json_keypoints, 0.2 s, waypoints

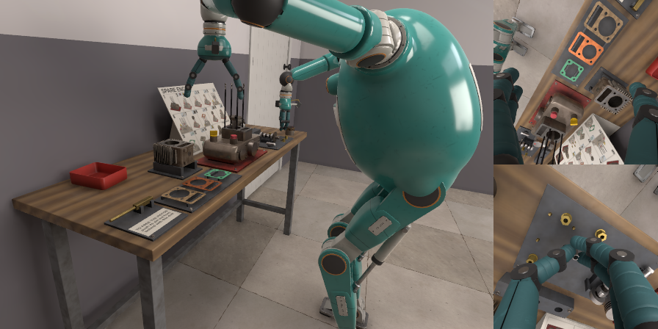R 454 -384 750, 0 0 -100, -56 83 0, 0, tips 0 -9 146, 12 2 146, -12 8 148. L 444 305 973, 0 -1 -100, 87 50 0, 126, tips 0 75 145, 12 -74 147, -12 -74 147. Base. Camera 7 1038 1063, 39 -86 -33, -91 -42 4
{"right": {"points": [453.7, -384.1, 870.4, 459.8, -392.3, 750.4, 448.5, -375.8, 750.4], "thumb": [0.0, -8.6, 145.6], "index": [11.5, 1.8, 145.8], "middle": [-11.5, 8.2, 147.6]}, "left": {"points": [443.9, 305.9, 1093.3, 507.6, 341.4, 973.3, 381.0, 268.4, 973.4], "thumb": [0.0, 75.1, 145.5], "index": [11.5, -74.0, 146.6], "middle": [-11.5, -74.0, 146.6]}, "base": [0.0, 0.0, 0.000]}

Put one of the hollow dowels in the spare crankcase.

{"right": {"points": [479.8, -326.6, 970.4, 485.4, -336.3, 850.5, 479.8, -317.1, 850.3], "thumb": [0.0, -3.0, 143.5], "index": [11.5, 0.5, 145.3], "middle": [-11.5, 0.3, 144.8]}, "left": {"points": [443.7, 306.3, 1093.8, 507.9, 341.2, 973.8, 380.6, 269.5, 973.8], "thumb": [0.0, 75.1, 145.4]}, "base": [-0.3, -0.1, 0.000]}
